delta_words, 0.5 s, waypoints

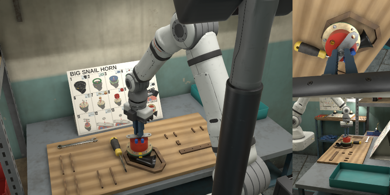R -39 706 963, 0 100 0, 76 0 -65, 12. Base. Camera 1704, -1 50 87, 100 1 0

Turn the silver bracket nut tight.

R right 0 cw 68 close 12
